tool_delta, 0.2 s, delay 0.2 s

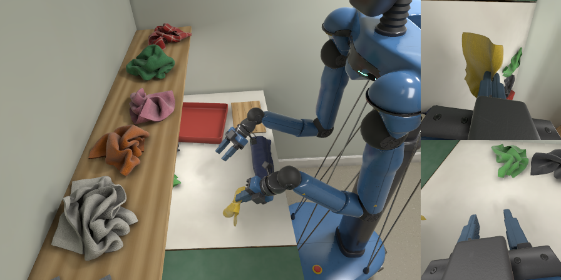R -26 971 953, -70 60 -39, -47 2 88, 45. L 34 930 681, -71 68 18, -67 -73 16, 3. Base. Camera 1855, -5 68 73, 100 8 0

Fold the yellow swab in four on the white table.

R481453469517515491497 L481563490498486513502 B500500500
